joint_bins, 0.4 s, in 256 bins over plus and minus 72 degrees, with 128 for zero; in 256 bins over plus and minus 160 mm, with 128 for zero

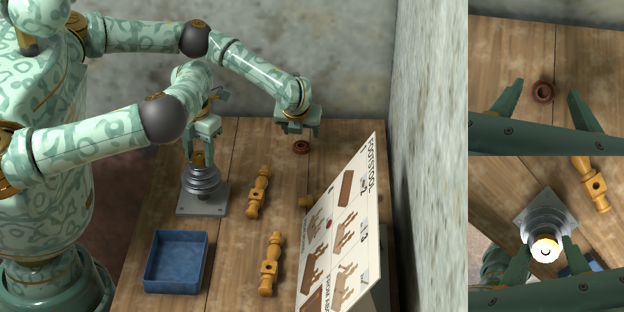R joints 114 -8 -108 90 -100 83 9, 402 102 896, 0 0 -100, 87 -50 0, 47. L joints 87 26 -91 62 93 -113 -24, 634 312 820, 8 49 -87, 98 -17 -1, 66. Torso joints 258. Base. Camera 659 -1313 1992, -10 79 -61, 100 8 -5

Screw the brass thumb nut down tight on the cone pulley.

131 127 125 128 133 124 43 109 128 128 128 128 128 128 128 153 128 128 128 128
